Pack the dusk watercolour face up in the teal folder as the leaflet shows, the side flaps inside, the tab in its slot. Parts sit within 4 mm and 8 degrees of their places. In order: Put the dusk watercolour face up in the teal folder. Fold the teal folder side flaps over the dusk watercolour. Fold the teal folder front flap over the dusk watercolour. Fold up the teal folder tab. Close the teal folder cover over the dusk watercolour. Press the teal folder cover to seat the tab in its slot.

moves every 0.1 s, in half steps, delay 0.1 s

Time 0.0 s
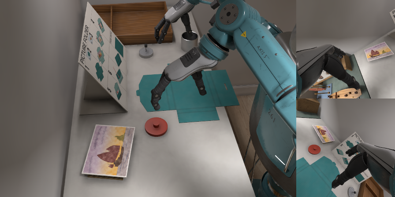C545 R519663489500600500405500470096t515488623i521606624m504606625e580661537 L516633381500600500595500530096t515512623i521394624m504394625e572604326

hold
B499496506
B496484520
B492470537
B489458551
B488451559
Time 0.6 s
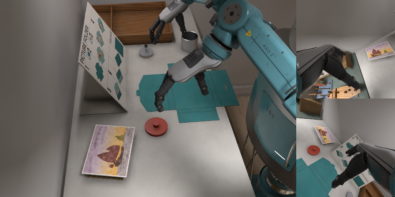C545 R513663489500600500407500462096t515488623i521606624m504606625e572661541 L518633381500600501593500538096t515512623i521394624m504394625e577604329

B489451560
B490457553
B492467540
B495481523
hold
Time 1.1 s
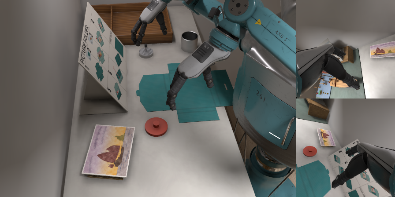C545 R497664489500600500416500445096t515488623i521606624m504606625e544661551 L523633385500600500584500555096t515512623i521394624m504394625e592604345

hold
hold
hold
hold
hold
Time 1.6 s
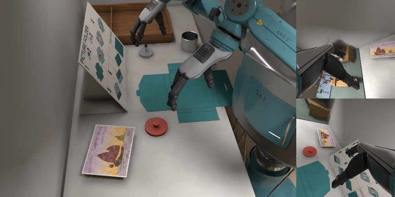C545 R497663488500600500417500445096t515488623i521606624m504606625e543661551 L523633384500600500583500555096t515512623i521394624m504394625e592604346

hold
hold
Li498500500m500512501
Li496500500m500543488
Li495500500m501558464
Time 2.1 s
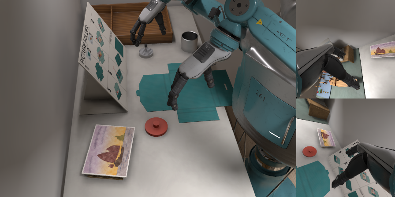C545 R497663488500600500417500445096t515488623i521606624m504606625e543661551 L523633384500600500583500555096t515512623i520394624m504402626e592604346

Lm502543455
Li498500500m502519466
hold
Lm500502493
Lm500501495
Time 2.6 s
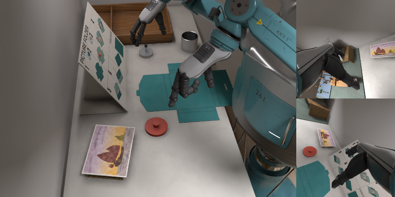C545 R497663488500600500417500445096t515488623i521606624m504606625e543661551 L523633384500600500583500555072t515512623i516395624m506456578e592604346

Rm500499500 Lm500500497
Ri498500500m500488501
Ri496500500m500457488
Ri495500500m501442464
Rm502457455
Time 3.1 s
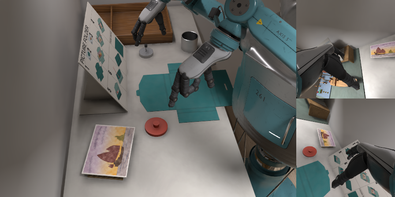C545 R497663488500600500417500445087t515488623i518605624m504575620e543661551 L523633384500600500583500555072t515512623i516394624m506456575e592604346

Ri498500500m502481466
hold
Rm500498493
Rm500500495
hold
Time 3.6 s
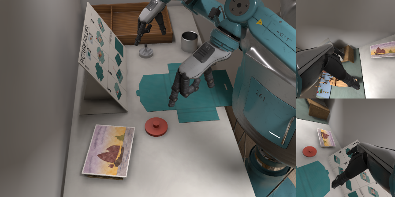C545 R497663488500600500417500445072t515488623i516605624m506543577e543661551 L523633384500600500583500555072t515512623i516394624m506456575e592604346

R499500498
R497502497499498498500
R495506494
R492508491496496498500e492510494
R488508486496494498500e489512494
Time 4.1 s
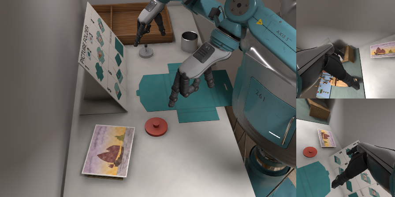C545 R496664487501600499417500444072t515488623i516605624m506544574e542661551 L523633384500600500583500555072t515512623i516394624m506456575e592604346

R486510483494494500500e488512492
R484512482493494498500e487512490
R483514477495492497500e482514489
R481514474493490498500e480514486
R481516472493490498500e481512487
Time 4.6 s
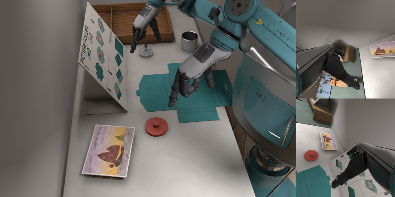C545 R492667482503600494421499438072t515488623i516606624m506544574e539665549 L523632384500600500583500555072t515512623i516394624m506456575e592604346

R478516469493490498500e480510486
R477516464494488500500e477510483
R479518463494488500500e476510481
R477520461496488498500e474508482
R477520461497488500500e473504481
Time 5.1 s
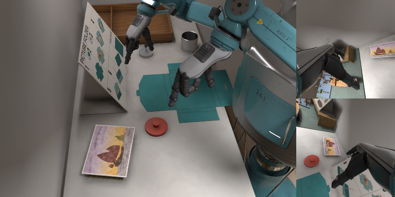C545 R487672473506599490428497431072t515488623i516606624m506544574e533667544 L523633384500600500583500555072t515512623i516394624m506456575e592603346

R477520461498488501500e475506480
R477518461497488503500e476506478
R477520461498488501500e475502480
R477522461500488503500e475498480
R479520463501490504500e477500480
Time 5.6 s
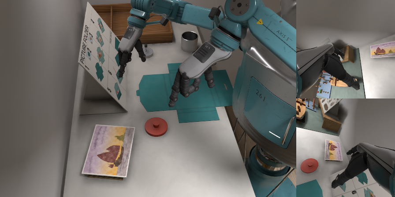C545 R481677462507599489436496423072t515488623i516606624m506544574e526667539 L523633384500600500583500555072t515512623i516394624m506456575e592604346

R480518467504490505500
R481520472504490505500e480492483
R479520476504492505500e483490486
R480518477504494505500e484488487
R482516482504494505500e485486489
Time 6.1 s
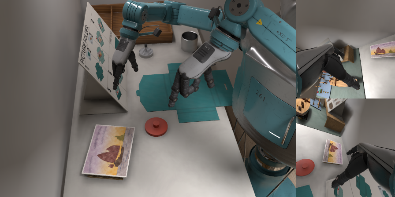C545 R475682454504600494443497418072t515488623i516606624m506544574e520666534 L523633384500600500583500555072t515512623i516394624m506456575e592604346

R483516486504494505500e488488489
R482514489505494506500e491486492
R485512492505496506500e492486494
R486510493504498505500e493488495
R489510496504498502500e495490497
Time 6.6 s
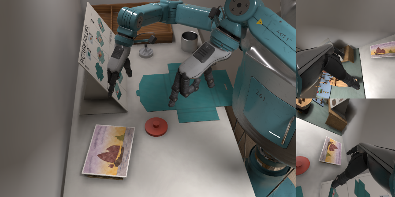C545 R470686451499600498448498415072t515488623i516606624m506544574e517662532 L523633384500600500583500555072t515512623i516394624m506456575e592604346

R492508497503498503500e496490498
R493506498503498503500e496498495
Re497498497
R497502500
hold
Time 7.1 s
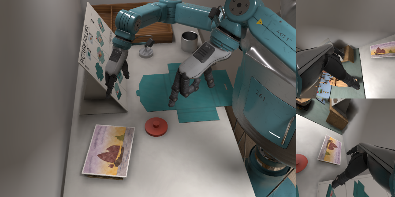C545 R469688451498600501449499414072t515488623i516606624m506544574e516661531 L523633384500600500583500555072t515512623i516394624m506456575e592604346

hold
hold
R487512482500494500500 L476536515498512504500
R473524463501488502500 L451572529498524510500
R464530455501484502500 L439592534498530510500
R465528456501484502500 L441590535498530510500
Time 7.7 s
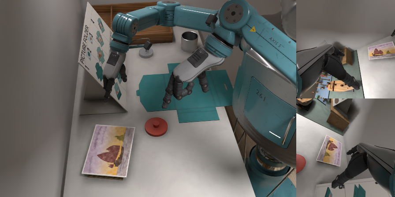C545 R466690447497600501453500412072t515488623i516606624m506544574e513664526 L518640387497600499588503548072t515512623i516394624m506456575e589608345

R468526456500486500500 L443588538498532513500e469546500
R468528456500486503500 L443588535498532513500e470548502
R468530456500486503500 L442588534498530513500
R466528458501484502500 L441588535499530511500
R465528456501484502500 L441590535498532513500
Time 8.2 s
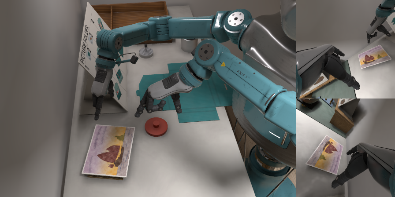C545 R457698435496600501466500406072t515488623i516606624m506544574e506670512 L502663396487599499597513522072t515512623i516394624m506456575e580622346

R467528455500486503500 L442590534498530513500
R468528456498486501500 L442588534498530513500
R466526458498486501500 L441588535498530513500e473586523
R466528458501486502500 L439588534498530513500e477604525
R468528456501486502500 L441588532498530513500e482606534
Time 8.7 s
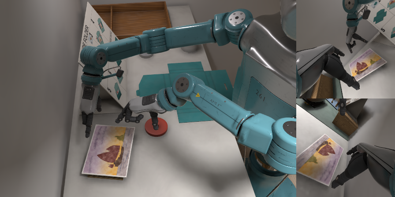C545 R448705423496600500479499402072t515488623i516606624m506544574e502673495 L486687406477597501597523494072t515512623i515394624m506456575e572641351

R469526458500486503500 L445584531498530513500e486590541
R472520464500488503500 L451574529498526510500e489564549
R480516477501492502500 L466550519498516507500
R490508488 L481526508500508506500
hold
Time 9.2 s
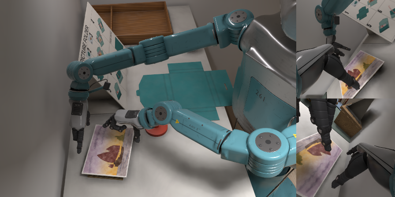C545 R440712413495600500491500400072t515488623i516606624m506544574e500669476 L473706413471595505591530471072t515512623i516394624m506456575e568660361

hold
R500500500
hold
R500504500 L500504500
R500522503 L498522501
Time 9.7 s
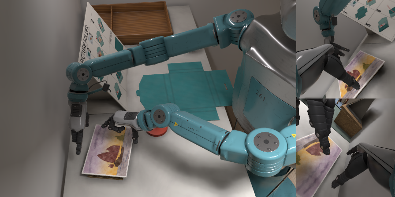C545 R440712413495600501491500400072t515488623i516606624m506544574e501669475 L472708414469595506590531470072t515512623i516394624m506456575e568661362

R500540503 L495542504
R500548503 L495548504e503540519
R501542502 L497542503e505538515
R503534500 L499534498
R503528500 L497528500
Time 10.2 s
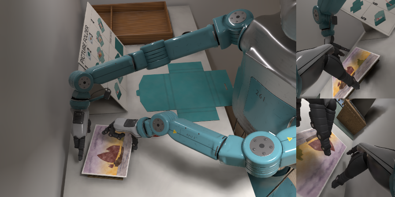C545 R440722414495600501491500400072t515488623i516606624m506544574e502673475 L471718414469595506590531470072t515512623i516394624m506456575e568668365

R503520500 L498520501
R503514500 L498514501
R506506498 L494506500
R509502498 L490502501
R510500499 L490500501
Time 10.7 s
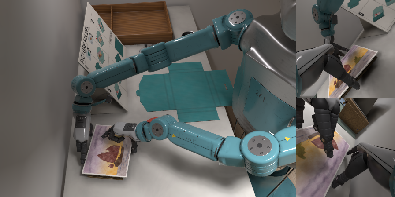C545 R441726413495600501491500400072t515488623i516606624m506544574e502675475 L470722414469595506590531470072t515512623i516394624m506456575e568671368

R508500501 L491498502
R507500499 L493498501
R507500499 L494500500
Rt502500500 Lt499496502
L497500500500502500500t499494502
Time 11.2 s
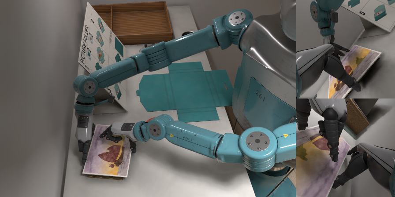C545 R443726413495600501491500400072t513488623i514606624m506544574e503677477 L468722414470595506590531470077t517517621i516394624m506456575e568671371

Rt503499500i502500500 Lt498492503
Lt498491503
Rt504499500 Lt498490503
R502496499 L498494501t497489503
R503492497t505500500i503501500 L498490501t497489503
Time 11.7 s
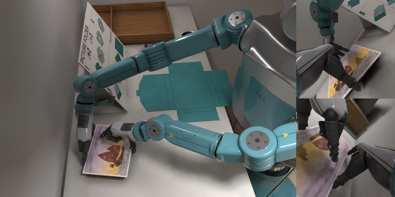C545 R443726413495600501491500400072t513488623i514605623m506544574e503677478 L468722415470595506590530470076t517516622i516394624m506456575e567670371

R503484497 L499482498t497489503
R504478499 L499476498t497488503
R504472499t505499500i503500500 L497470500
R504466499t506499500 L497466500t497487504
R504466499 L499464498
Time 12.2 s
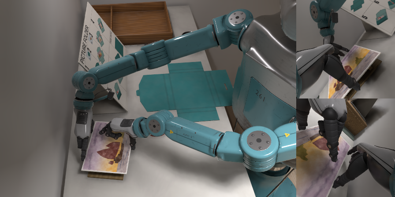C545 R443720413494600501491500400072t513488623i515605623m506544574e502675478 L468716415470595506590530469075t516515622i516394624m506456575e567668370

R505470496 L499468498t497486504
R505480496t506499500i503500500 L497478500
R504490499i503498501 L497488500t497486504
R504496499i504497501 L497494500
Rt507499500i504496502 Lt497485504
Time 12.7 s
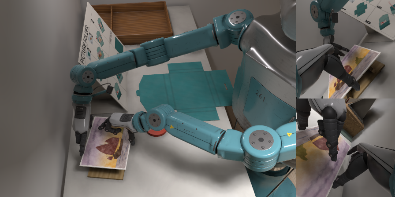C545 R442715414494600501490500400072t514488623i515604623m506544574e501673479 L468711415470595506590530470074t515514622i516394624m506456575e567665368

Ri504495502
Ri504494502
Rt506501500i503494502 Lt497485504
Ri503494502
R510500497t506502500i504494502 Lt496484504
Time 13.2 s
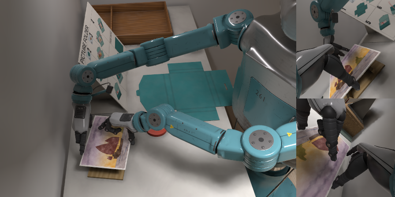C545 R442715414494600501490500400071t516486622i515599625m506544574e501673479 L469711415470595506590530470073t516514622i516394624m506456575e567665368

R520498496499492496500t508502500i503495501 L508498503499502498500
R534496494499488493500 L523498509496502495500
R549496492499484490500t507502500e502502514 L537498513496502493500t496483504e503488476
R559496489500480487500t505503500 L548498516498504491500
R566496488501478486500t504504500 L555498518498504491500t496483504
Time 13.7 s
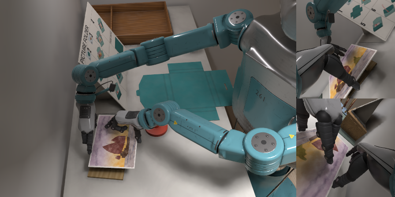C545 R449714413499600500499500400068t516487622i515596626m506544574e501673481 L475711417475597505592525468073t516513623i516394624m506456575e567664365

R572500488501478483500t503504501 L558502519498504491500t496483503
R575504489501476483500t502504501i503497501 L560506517498504494500
R575510489503476485500t505503501 L560510517498506494500t495485503
R573514490503478485500 L557512514t493487502e509504477
R567514492503480485500t506502500i504495501 L553514513499504498500e509504479
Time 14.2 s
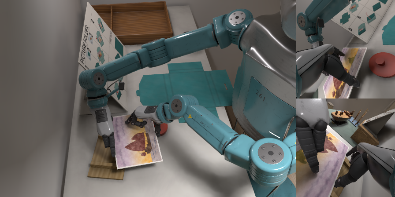C545 R466714410510599502519500402065t512491622i516597626m506544574e502676482 L492712423482598504592518465069t518509624i516394624m506456575e570665357

R557514493502482487500t507501500 L542512512t492488502e507508484
R546512495502486490500t506501500 L531510508497504500500t491489502e509518489
R531510497502490493500t506501501 L517506501t491490502e509526495
R518504500502494496500t505501501 L506502498t490490502e507520496
R511504501t506501500i502496501 L499502496
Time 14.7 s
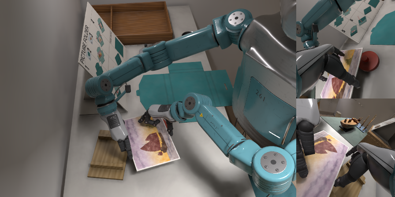C545 R477717409517598505530500405063t513491623i516595626m506544574e504679482 L502715426483598504591517463070t518510624i516394624m506456575e572669354

Rt507501500 Lt490490501
Lt489491501
hold
Rt505501500i502496501
Lt490490501
hold
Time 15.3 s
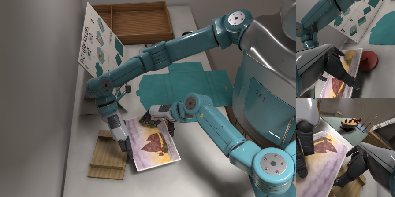C545 R478717409518598506530500405063t515492622i516595626m506544574e504680482 L502715427483598504591517463071t515512623i516394624m506456575e572670354

hold
Rt505501501 Lt491490502 B499500499
Lt492490502 B497500498
B496499497
R507500502 B495498497
Ri503497501 B493497496
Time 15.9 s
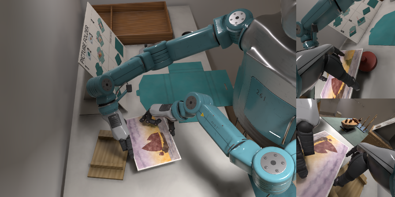C545 R478717410518598505530500404062t515492623i515594626m506544574e505680483 L503715428483598504591517463073t515513623i516394624m506456575e573670355

Lt492488502 B492497496
B492497495
B491497495
Ri504498501 B491497495
B490497495
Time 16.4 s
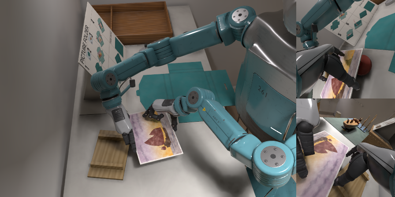C545 R480717417518598505528500404062t515492623i515595626m506544574e508680489 L505715434483598504591517461072t515513623i516394624m506456575e574670360

B490497494
Ri503498500 Lt492488502 B491497494
B492498495
Ri503499500 B492498496
B493498496
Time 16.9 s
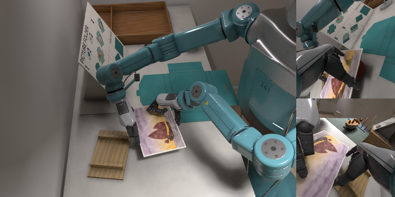C545 R483717424518598505526500403062t515492623i516596626m506544574e512680495 L509715440483599504590517460072t515512623i516394624m506456575e575670365

Lt493488502 B494498496
B496498497
Ri502498501 B497499498
Ri502497501
Lt492489502 B499500500
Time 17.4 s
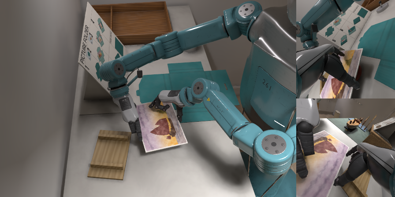C545 R485717428518598505525500403063t514493623i516596626m506544574e515680499 L511715444483598504589517458071t516512623i516394624m506456575e576670368

B499499500
Lt492490501 B497499498
B496498497
Lt491491501 B494498497
Lt492492501 B493498496
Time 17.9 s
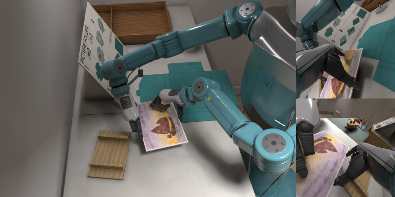C545 R486717430518598505524500403062t514493623i516596626m506544574e516680501 L511715446483598505589517458072t515512623i516394624m506456575e577670369

Lt492493500 B492498495
B492497495
Lt491493500 B491497495
B491497495
Lt491494500 B490497495
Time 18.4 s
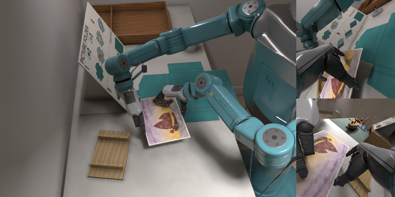C545 R488717436518598504523500403062t514493623i516596626m506544574e520680506 L514715451483598505588517456071t515512622i516394624m506456575e578670374

B491497495
B491497495
Lt493494500 B492497495
Lt495495500 B493497495
Lt497495500 B494498496
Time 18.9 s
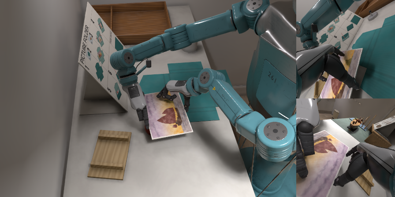C545 R491717442518598504521500402062t514493623i516596626m506544574e525680512 L518715458483598505587517455072t515512622i516394624m506456575e580670379

Lt500495500 B494499497
Ri502498501 Lt496495500 B496499498
Lt495495501
Lt493495501 B499499499
Ri501499500
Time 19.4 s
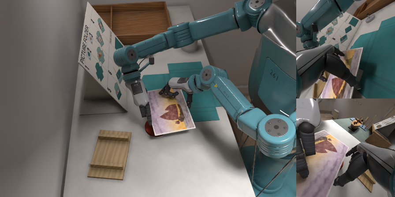C545 R494717446518598504520500402062t515493623i516596626m506544574e527680515 L519715461483598505587517453074t519514621i516394624m506456575e581670381

Ri501500500 B498499499
B496499498
Ri501500500 B495499497
Ri501500500 B494498496
B493498496
